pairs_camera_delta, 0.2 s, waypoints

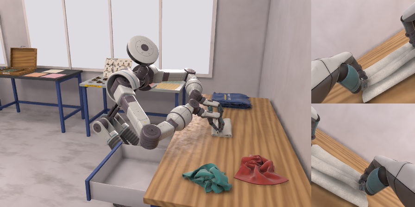R 449 181 1830, 39 90 19, 89 -31 -34, 0, tips 21 47 153, 30 63 155, 7 64 155. L 500 107 2054, 40 90 18, -88 32 35, 0, tips 21 -44 153, 31 -64 155, 5 -63 154. Base. Camera 1587, 0 -95 -31

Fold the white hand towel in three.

R: position x=+0 y=+0 z=+0 rotation rx=+0.0 ry=+0.1 rz=+0.0 grip=+46 thumb thumb_x=+1 thumb_y=-24 thumb_z=+0 index index_x=+0 index_y=+28 index_z=+0 middle middle_x=-1 middle_y=+27 middle_z=+0 | L: position x=-1 y=+0 z=+0 rotation rx=+0.3 ry=-0.2 rz=+0.8 grip=+48 thumb thumb_x=+0 thumb_y=+22 thumb_z=+0 index index_x=-1 index_y=-28 index_z=-1 middle middle_x=+0 middle_y=-30 middle_z=+1 | base forward=+0 left=+0 turn_left=+0.0
